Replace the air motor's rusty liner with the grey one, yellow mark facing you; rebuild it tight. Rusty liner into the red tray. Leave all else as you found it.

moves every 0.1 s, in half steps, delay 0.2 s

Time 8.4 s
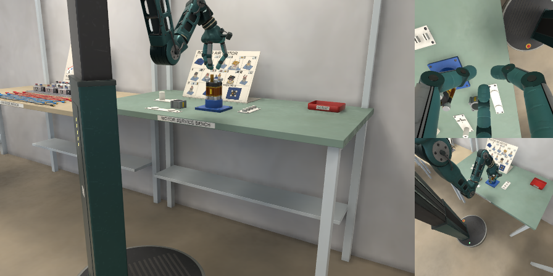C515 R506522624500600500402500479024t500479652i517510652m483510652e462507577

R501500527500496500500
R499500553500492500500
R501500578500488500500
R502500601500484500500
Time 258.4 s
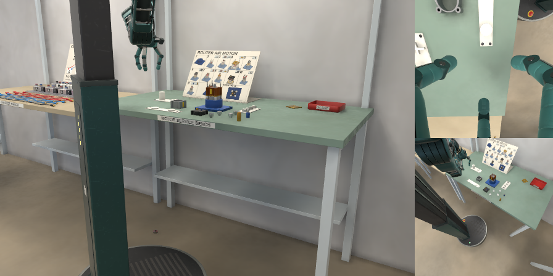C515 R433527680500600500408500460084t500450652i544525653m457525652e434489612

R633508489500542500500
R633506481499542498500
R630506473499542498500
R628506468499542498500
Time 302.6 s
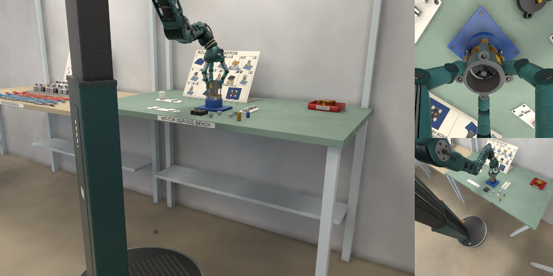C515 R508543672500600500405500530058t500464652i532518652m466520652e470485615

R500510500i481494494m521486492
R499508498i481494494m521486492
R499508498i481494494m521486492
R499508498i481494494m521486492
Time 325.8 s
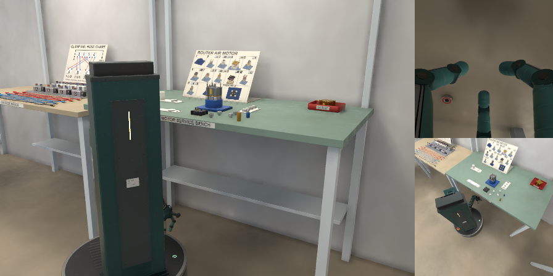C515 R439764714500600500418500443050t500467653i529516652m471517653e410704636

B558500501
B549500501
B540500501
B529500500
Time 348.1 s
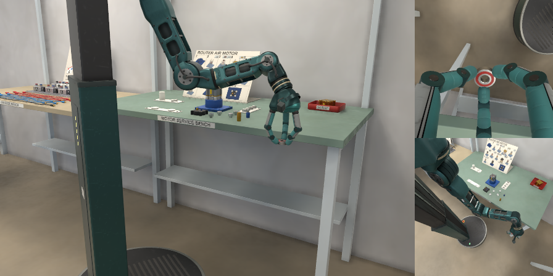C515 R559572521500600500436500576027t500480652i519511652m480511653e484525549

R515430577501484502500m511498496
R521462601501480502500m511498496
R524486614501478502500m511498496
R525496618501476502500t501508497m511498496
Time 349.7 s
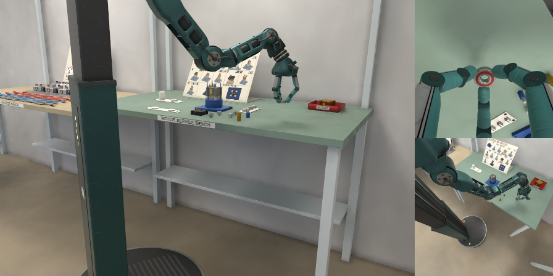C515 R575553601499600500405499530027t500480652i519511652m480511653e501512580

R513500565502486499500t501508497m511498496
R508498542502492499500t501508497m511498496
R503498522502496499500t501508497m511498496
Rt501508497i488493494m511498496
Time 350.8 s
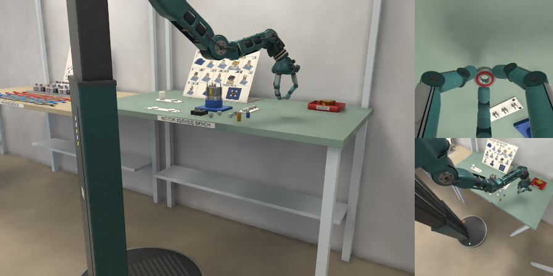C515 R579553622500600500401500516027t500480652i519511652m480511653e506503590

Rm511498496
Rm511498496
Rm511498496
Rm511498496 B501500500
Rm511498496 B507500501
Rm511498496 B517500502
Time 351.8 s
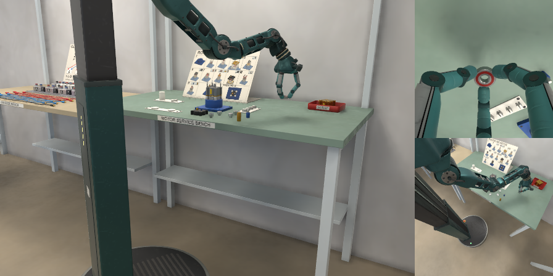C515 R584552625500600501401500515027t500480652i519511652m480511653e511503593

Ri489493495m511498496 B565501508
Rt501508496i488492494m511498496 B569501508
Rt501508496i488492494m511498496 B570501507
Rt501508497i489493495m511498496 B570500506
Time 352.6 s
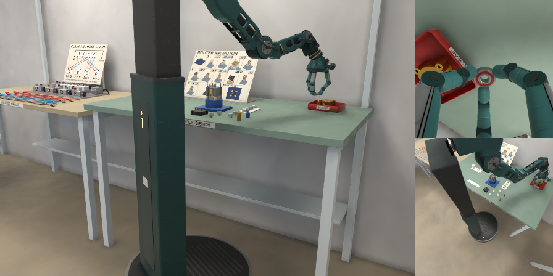C515 R627553655500600500401500512027t500480652i519511652m480511653e555503620

Rt501508497i489493495m511498496 B536500502
Rt501508497i489493495m511498496 B525500502
Rt501508497i489493495m511498496 B512500502
R495496497t501508497i489493495m511498496
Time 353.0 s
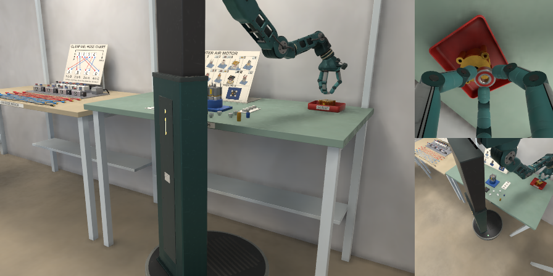C515 R644553667500600500401500510027t500480652i519511652m480511653e572503631

Rt501508497i489493495m511498496
Rt501508497i489492495m511498496
Rt501508496i488492494m511498495
Ri488492494m511498496
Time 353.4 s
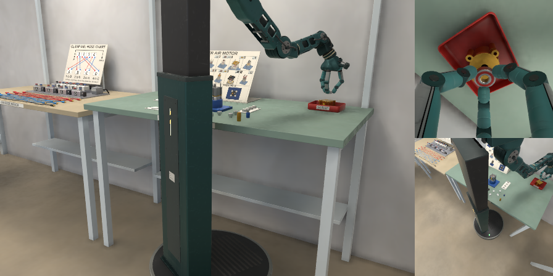C515 R645553669500600500400500510027t500480652i519511652m480511653e574503633

Ri489492494m511498496
Rt501508497i489493494m511498496
Rt501508497i489493494m511498496
Rt501508497i489493495m511498496
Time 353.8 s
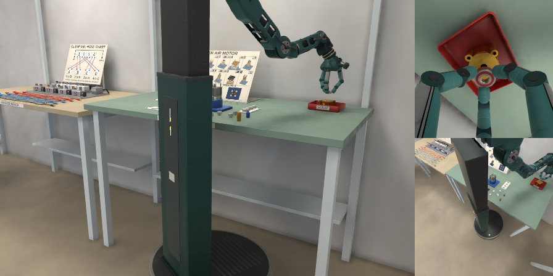C515 R645553669500600500400500510027t500480652i519511652m480511652e574503633

Rt501508497i489493495m511498496
R501504502t501508497i489493495m511498496
R501510504t501508497i488492494m511498496
R500518506t501508497i488492494m511498496
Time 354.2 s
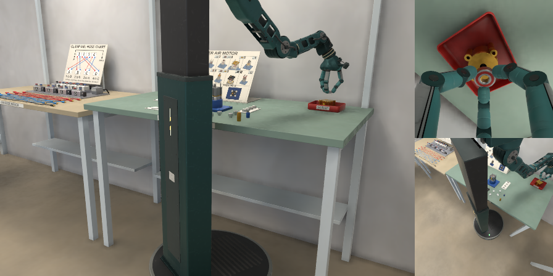C515 R645552669500600500400500510027t500480652i519511652m480511652e574503633

R499530504i489492494m511498496
R499538503m511498496
R500534500t501508497i489493495m511498496
R500520500t500505498i493495497m507499498
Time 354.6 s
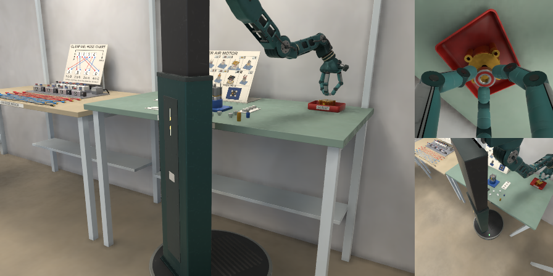C515 R645556670500600500400500510027t500480652i519511652m480511652e574503633

R500510500t500501499i498499499m502500499
R500506500t500499500i501500500m499500500
R500502500t500499500i501501500m499501500
Rt500498500i501501500m498501500
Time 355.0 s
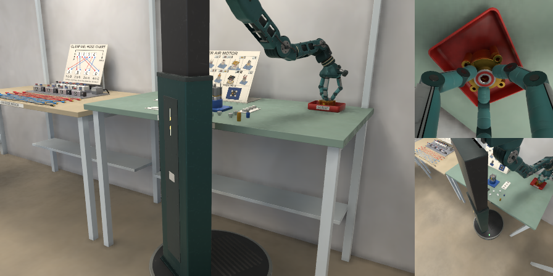C515 R645561670500600500400500510028t500479652i520511652m480512653e574503633

Rt500497500i502501500m498501500
Rt500491500i506503500m494504500
Rt500490500i506504500
Rt500492500m494503500
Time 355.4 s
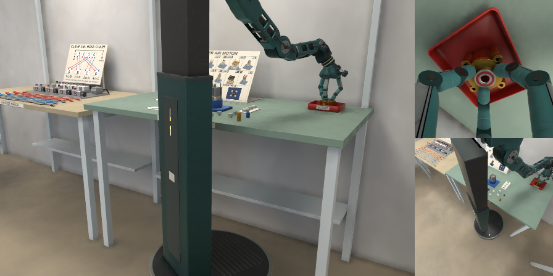C515 R645561670500600500400500510032t500478652i522513652m478513652e574503633

Rt500498500i503502500m496502500
R500500500i500500501m498501500
R500498500t500502499i497498499m503498499
R500496500t500505499i492495498m509495498
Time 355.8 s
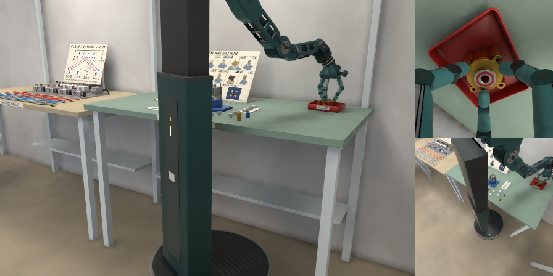C515 R645561670500600500400500510048t500468652i528516652m472516652e574503633

Rt500508498i489494496m512493496
R500496500t500499501i502501501m499501501
R500496500
R500494500m493504502
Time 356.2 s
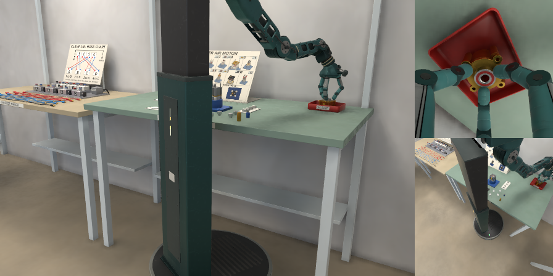C515 R645561670500600500400500510031t500474651i520511650m480511650e574503633

R500494500m497502501
R500492500
R500490500
R500488500
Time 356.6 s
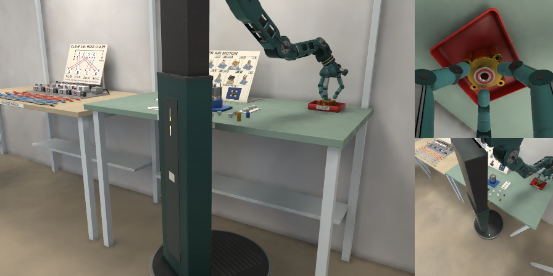C515 R645560670500600500400500510044t500470652i526515652m474515652e574503633

R500486500
R500484500500502500500t500496500i504502500m496502500
R500484500500504500500t500490500i509505500m492505500
R500484500500506500500t500485500i513508500m487507500
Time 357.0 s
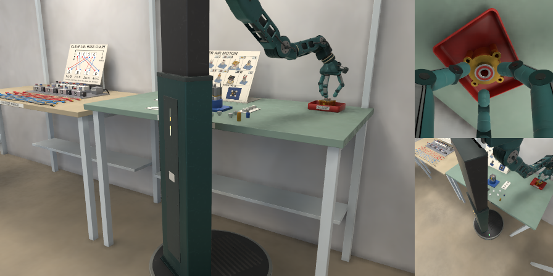C515 R645557670500600501400500510045t500469652i526515652m473515653e574503633

R500488500t500486500i513507500m487507500
R502490499498504501500
R503490501498504501500
R503492501500506500500
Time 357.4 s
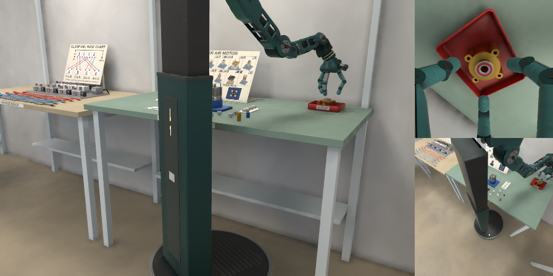C515 R645555670500600501401500513072t500455653i538522653m462522653e574502634

R504494499
R504496499
R504496499500502500500
hold
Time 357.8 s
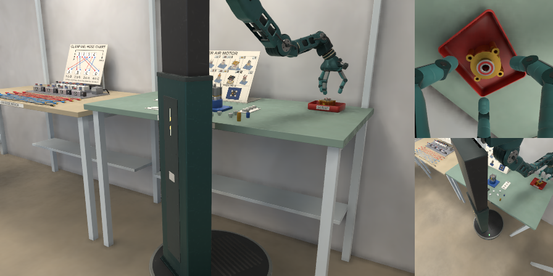C515 R646553670500600500401500516081t500451652i542524652m457525653e575501635

hold
hold
R500512500
R500524500
R498542501
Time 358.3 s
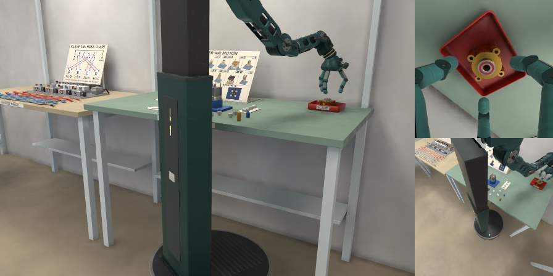C515 R646553670500600500401500517081t500451652i542524652m457525653e575500635

R500550500
R498546501
R500528500t500503500i498499500m502499500
R500514500t500508500i493496500m507496500
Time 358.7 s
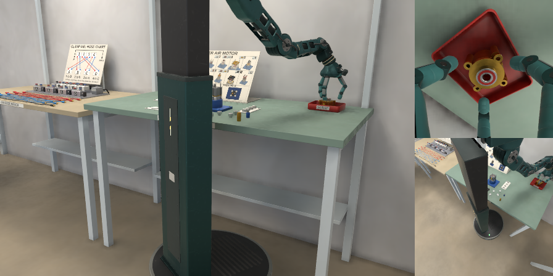C515 R646560670500600500401500517081t500451652i542524652m457525653e575501635

R500506500t500512500i490494500m510494500
Rt500512500i490494500m511494500
Rt500507500i490494500m507496500
R500502500t500503499i498499499m504498499
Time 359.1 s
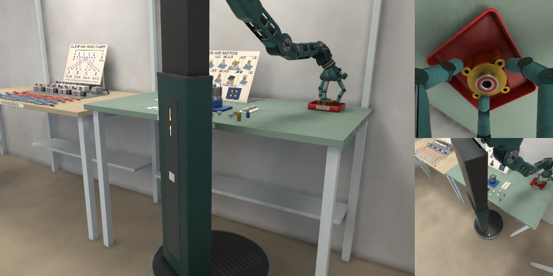C515 R646564670500600500401500517067t500459653i537521653m463521653e575500635

Rt500506498i495497498m509495497
Rt500510497i492496497m512493496
hold
Rm509494497
Rt500509498m509494498
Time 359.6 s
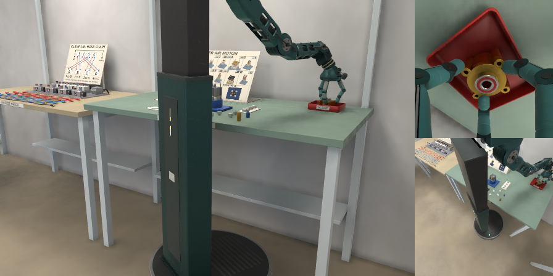C515 R646564670500600500401500517060t500461653i532518652m466519652e575500635

R500500500
R500492500i494496498m509494498e501490502
R500476500i494496498m509493497e501474502
R502458499i494496498m508493497e501458502
R500444500i494496498m508493497e500454500
R499440498i494495498m508493498e500454500
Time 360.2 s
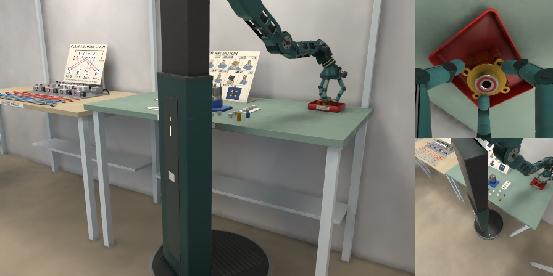C515 R646563670500600500401500517060t500461653i532518652m467519652e575498635

R497446499i494495498m507493498e500454500
R500450500i494495498m507493498e501452502
R500452500i494495498m507492497e501452502
R500454500i494495498m507492497e501452502
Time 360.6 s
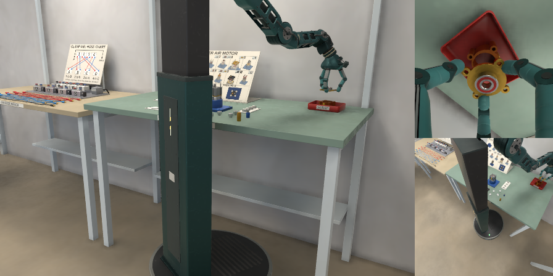C515 R646551670500600500401500517060t500461653i532518652m467519652e575489635

R500466500i495495498m507492498e501450502
R500482500i495495498m507492498
Rt500509497i495495498m507492498
Ri495495498m507492498
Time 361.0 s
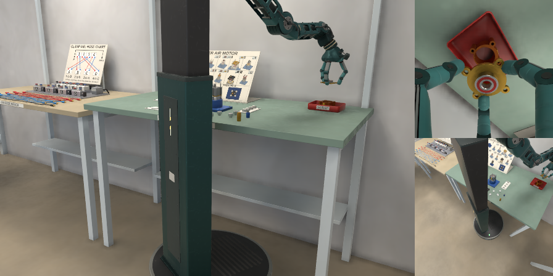C515 R646542670500600500401500517060t500461653i532518652m467519652e575479635

Rt500510497i495495498m507492498
Ri495495499m507492498
R500496500t500509498i495495499m507491498
R497486499i495495499m507491498
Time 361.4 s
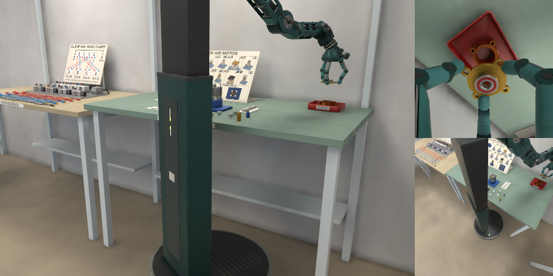C515 R646542670500600500401500517060t500461652i532518652m467519652e575478635

R496470501499498498500i495494498m506491498
R482450510498494501500i495494498m506491498
R465434522498490501500i496494498m506491498
R436442542500486500500i496494499m506491498
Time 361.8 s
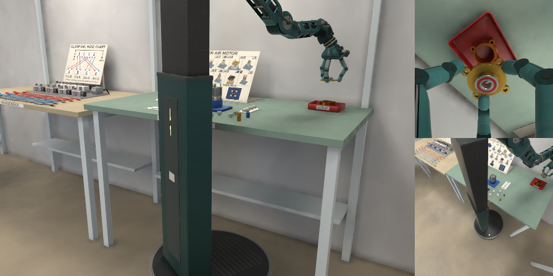C515 R646540670500600500401500517060t500461652i532518652m467519652e575479634

R410466558500486500500t500510498i496494499m506491498
R393486570500486500500i496494499m506491498
R389496571500486500500i496494499m506491498
R389500573499486503500i496494498m506491498
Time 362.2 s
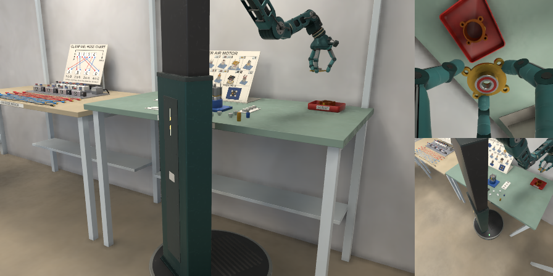C515 R632529679501600500400501507060t500461652i532518652m467519652e567484636

R393500570499488503500i496494498m506491498
R400498565501488502500i496494498m506491498
R410500558501490502500t500509498i497494499m506491498
R434498543501492502500i497494499m506491498
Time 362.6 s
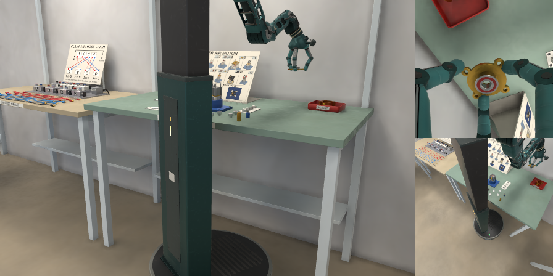C515 R609529694501600499400501498060t500461652i532518652m467519652e555488641

R456500527501494502500t500510498i497494499m506491498
R479498513i497494499m506491498
Ri497494499m506491498
Ri497494499m506491498
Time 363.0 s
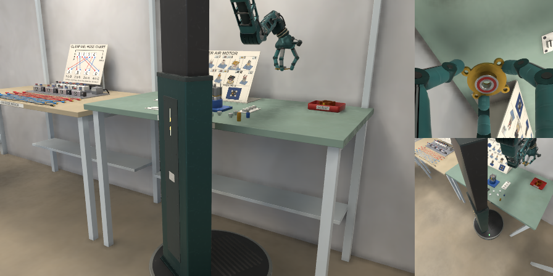C515 R597529702500600500400500492060t500461652i532518652m467519652e548489645

Ri497493498m506491498
Ri497493498m506491498
Ri497493499m506491498 B496500499
Ri497493499m506491498 B486500496
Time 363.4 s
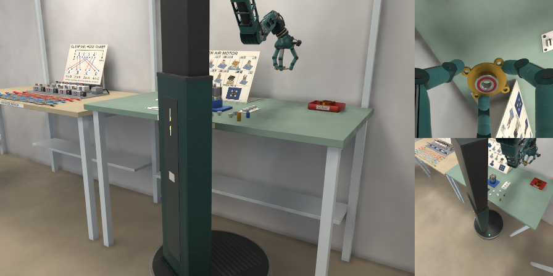C515 R596529702500600500400500492060t500461652i532518652m467519652e548489645

Ri497493499m506491498 B473500493
Ri497493498m506491498 B462500490
Ri497493498m506491498 B452501487
Ri498493499m506491498 B443501484
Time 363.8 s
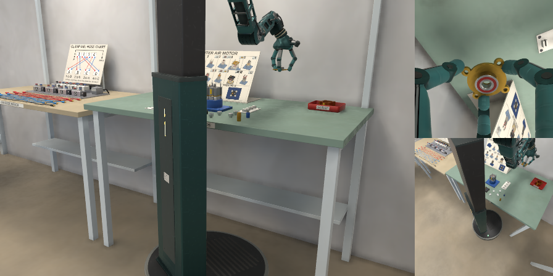C515 R593530698499600500400499493060t500461652i532518652m467519652e544489642

R497498499499500498500i498493499m506491498 B436501484
R498498501i498493499m506491498 B432501484
R498498501i498493499m506491498 B430501482
Ri498493499m506491498 B430501482
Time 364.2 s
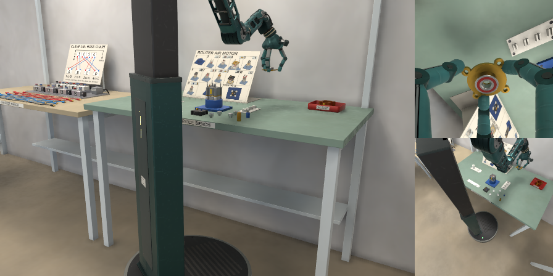C515 R576529682500600500400500497060t500461652i532518652m467519652e527489630

Ri498493499m506491498 B433501483
Ri498493498m506491498 B438501484
Ri498493498m506491498 B445501486
Ri498493499m506491498 B454501488
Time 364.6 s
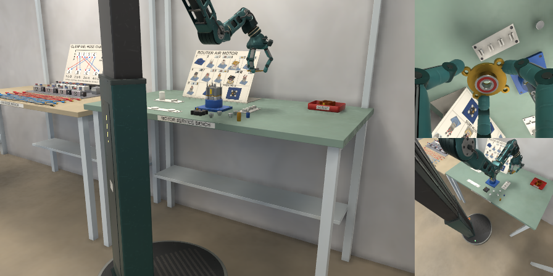C515 R555528665501600500400501503060t500461652i532519652m467519652e504489615

Ri498493499m506491498 B465501491
Ri498493499m506491498 B476500495
Ri498493499m506491498 B488500499
Ri498493499m506491498
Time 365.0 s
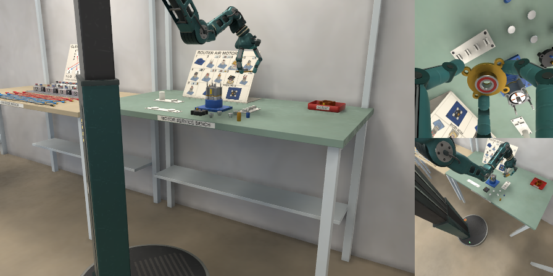C515 R543528654501600500400501506060t500461652i532519652m467519652e488489605

Ri498493499m506491498
Ri498493499m506491498
Ri498493499m506491498
Ri498493499m506491498
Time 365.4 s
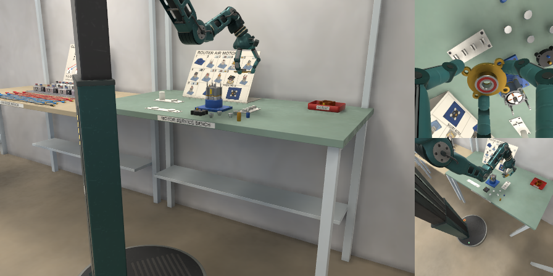C515 R541529653501600500400501506060t500461652i532519652m467519652e485489604

Ri498493499m506491498
Rt500510497i498493499m506491498
Ri498493499m506491498
Ri498493499m506491498
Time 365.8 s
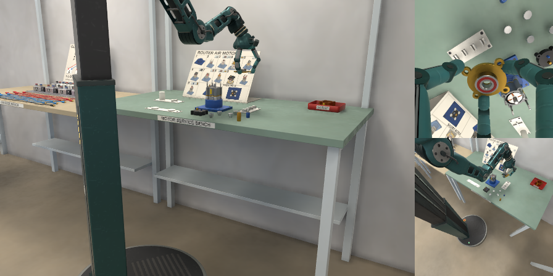C515 R541529653501600500400501506060t500461652i532519652m467519652e486489604

Rt500509498i498493499m506491498
R494498502i498493499m506491498
R482498508500496500500i498493499m506491498
R464498518500492500500i498493499m506491498
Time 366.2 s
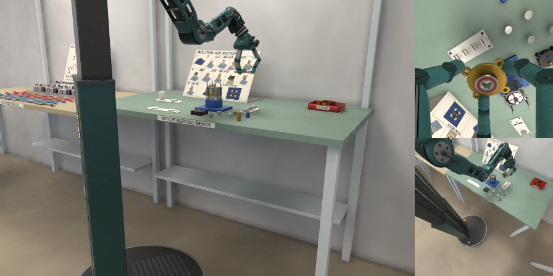C515 R542529654500600499400500506060t500461652i532519652m467519652e486489604

R437500534500488500500t500510497i498493499m506491498
R413500548500484500500i498493499m506491498
R393500559500478500500i498493499m506491498
R393508559501476502500t500509498i498493499m506491498
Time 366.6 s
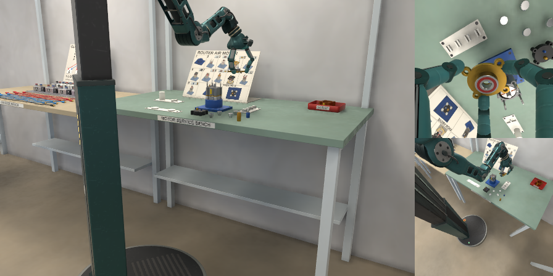C515 R532529658500600500400500500060t500461652i532519652m467519652e482490605

R407530550501476502500i498493499m506491498
R436546534501480502500i498493499m506491498
R468546517501486502500t500510498i498493499m506491498
R491532505501492502500i498493499m506491498
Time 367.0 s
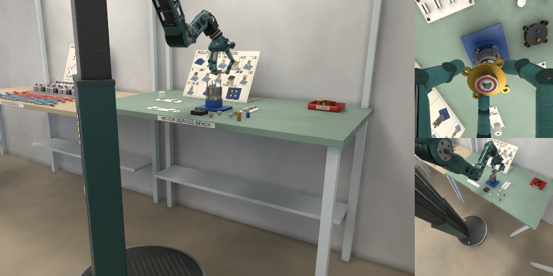C515 R514531669500600500401500485060t500461652i532519652m467519652e472492607

R500516500i498493499m506491498
Ri498493499m506491498
Ri498493499m506491498
Ri498493499m506491498
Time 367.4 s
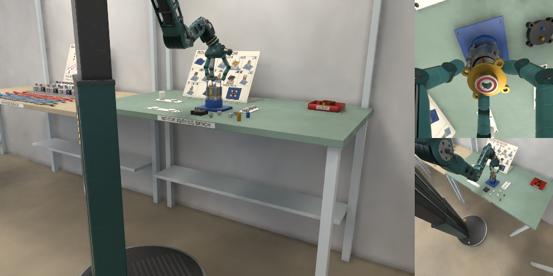C515 R510539671500600500402499478060t500461652i532519652m467519652e470493606

R500498500501500497500i498493499m506491498
R500502500501498496500i498493499m506491498
R500504500500498494500i498493499m506491498
R499506498i498493499m506491498
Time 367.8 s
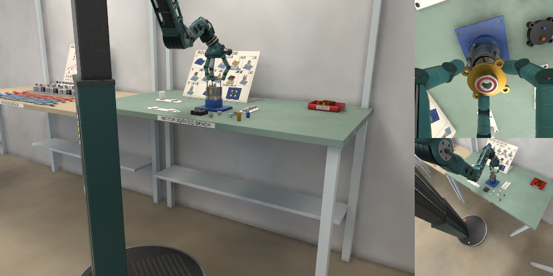C515 R510539671501600500402501478060t500461652i532519652m467519652e470493606

R499508498i498493499m506491498
R500510500i498493499m506491498
R500510500i498493499m506491498
R500510500i498493499m506491498
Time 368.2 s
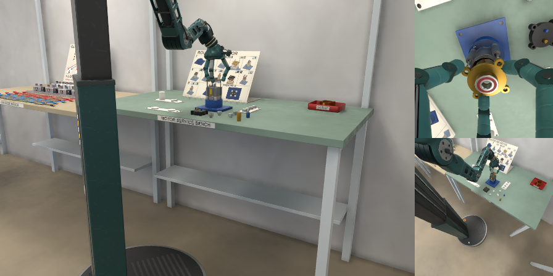C515 R510540671503600500403503478060t500461652i532519652m467519652e469494606

R500510500i498493499m506491498
R500510500i498493499m506491498
R500508500i498493499m506491498
R500508500i498493499m506491498
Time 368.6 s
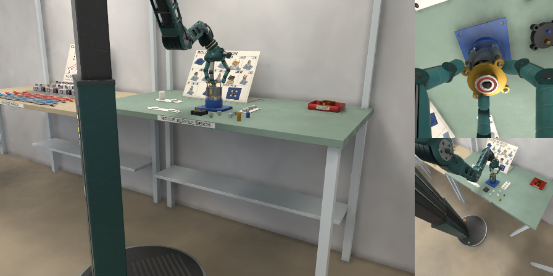C515 R510543671503600500403503478060t500461652i532519652m467519652e469494605

R500510500i498493499m506491498
R500512500i498493499m506491498
R500510500i498493499m506491498
R500510500i498493499m506491498
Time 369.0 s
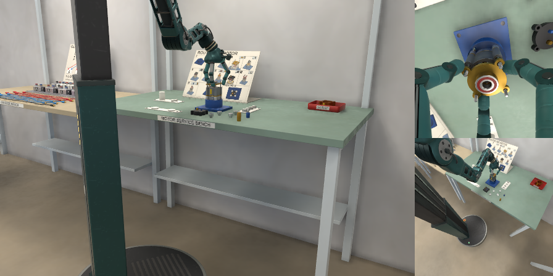C515 R510545671503600500403503478060t500461652i532519652m467519652e469494605

R500510500i498493499m506491498
R500510500i498493499m506491498
R500508500i498493499m506491498
Ri498493499m506491498
